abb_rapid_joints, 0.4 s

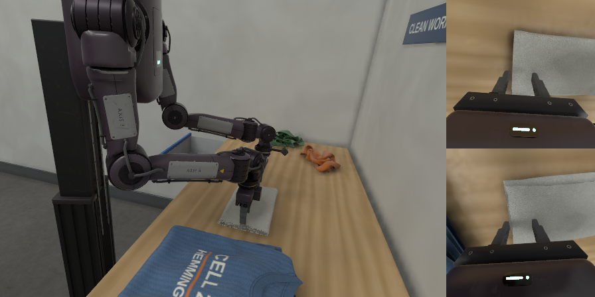R joints 0 0 -21 86 -29 -81 -109, 415 -42 847, 4 9 -99, 36 93 10, 48. L joints 14 -5 4 70 4 -87 -29, 509 197 847, -5 -10 -99, -36 -93 11, 48. Torso joints 899. Base. Camera 248 -800 1372, 10 93 -36, 99 -8 7
T_ROB_R: MoveAbsJ [0.3,0.1,-20.6,85.8,-29.0,-80.8,-109.3], vmax, fine, tool0;
T_ROB_R: g_MoveTo 48.3;
T_ROB_L: MoveAbsJ [13.9,-5.1,4.4,70.3,4.4,-86.8,-28.6], vmax, fine, tool0;
T_ROB_L: g_MoveTo 47.7;
Set_torso [899.3];
Set_base [0.0,0.0,0.0];

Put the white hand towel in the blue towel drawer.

T_ROB_R: MoveAbsJ [1.7,1.7,-22.3,81.3,-27.8,-76.2,-109.0], vmax, fine, tool0;
T_ROB_L: MoveAbsJ [15.0,-5.3,4.7,65.0,4.0,-82.1,-28.4], vmax, fine, tool0;
Set_base [0.1,-0.1,0.0];
